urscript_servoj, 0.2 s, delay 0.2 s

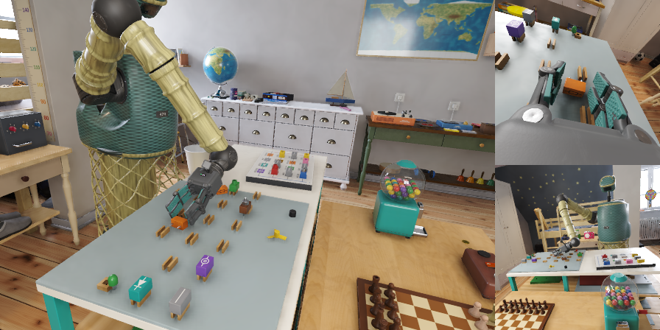R joints 120 15 25 106 -101 -91 -22, 745 -325 48, 19 -89 -41, -98 -21 0, 52. Torso joints 523. Base. Camera 1306 -755 441, -59 73 -34, 77 64 5
servoj([2.0950, 0.2553, 0.4370, 1.8529, -1.7638, -1.5820, -0.3909])
rq_move(137)
set_torso([0.523])
set_base([0.000, 0.000, 0.0000])

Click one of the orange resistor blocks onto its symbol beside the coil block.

servoj([2.0925, 0.2548, 0.4357, 1.8513, -1.7650, -1.5789, -0.3894])
rq_move(194)
set_base([0.000, 0.000, 0.0003])
